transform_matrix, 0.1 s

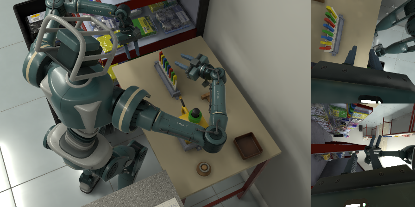R 424 -237 290, 20 94 -27, -97 15 -22, 36. L 386 -10 230, -26 -37 -89, -81 58 -1, 36. Base. Camera -531 -621 1596, 46 24 -86, 49 -87 1
right matrix: 0.164 -0.966 0.202 0.424 -0.305 0.145 0.941 -0.237 -0.938 -0.216 -0.271 0.290; gripper: 0.036
left matrix: -0.520 -0.813 -0.261 0.386 -0.722 0.582 -0.374 -0.010 0.456 -0.006 -0.890 0.230; gripper: 0.036
base: 0.000 0.000 0.000

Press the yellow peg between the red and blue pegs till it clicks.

right matrix: 0.163 -0.966 0.202 0.424 -0.305 0.146 0.941 -0.237 -0.938 -0.215 -0.271 0.290
left matrix: -0.520 -0.812 -0.266 0.383 -0.722 0.584 -0.371 -0.007 0.456 -0.001 -0.890 0.229
